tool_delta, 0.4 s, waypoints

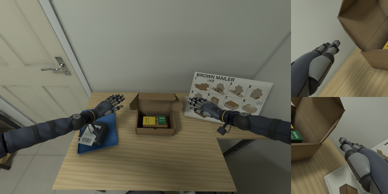R 306 591 390, -17 95 27, -52 -32 79, 28, tips 55 104 74, 27 140 101, 4 154 102, -18 145 97, -40 122 85. L -182 600 417, 29 88 37, -54 47 -70, 30, tips 56 -104 74, 27 -144 96, 4 -153 102, -17 -145 97, -40 -123 85. Base. Head 0 48. Camera 716, 0 74 67, 100 0 0

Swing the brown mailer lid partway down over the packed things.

R452528510499510472499t499500500i500500499r500499501l500500501 L455475513499514525499t500500500i500500500m500500500l500499500 B500500500 E499501
